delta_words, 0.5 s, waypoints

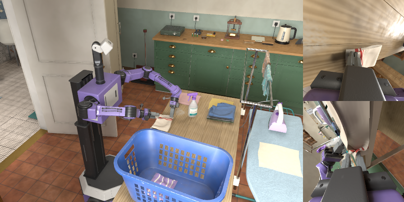R 41 1214 1719, 95 26 17, -29 94 17, 20. L 158 1206 1705, -18 84 -51, -28 -54 -79, 2. Base. Camera 2032, 0 53 85, 100 1 0

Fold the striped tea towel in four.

R left 12 up 4 near 2 tipaway 0 L down 1 away 1 tipaway 0 open 3 B500500500
